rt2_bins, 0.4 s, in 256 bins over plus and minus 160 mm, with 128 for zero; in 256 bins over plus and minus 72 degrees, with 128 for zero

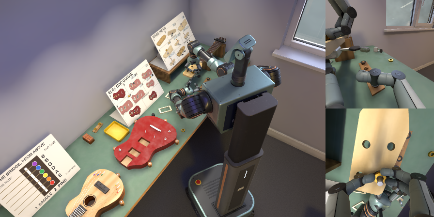R 668 -94 139, 0 0 -100, -64 -77 0, 14, tips 0 -18 128, 12 9 129, -12 17 131. L 569 -107 81, 9 -99 -5, -99 -9 -9, 57, tips 0 -28 107, 12 -105 127, -12 -100 131. Base. Camera -714 689 1497, 63 -23 -74, -41 -91 -6

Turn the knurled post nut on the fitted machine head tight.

0 128 128 128 128 127 124 225 128 116 134 128 134 132 128 141 134 128 128 128 128 128 128 138 128 128 128 128 128 128 128 128 128 128 128 128
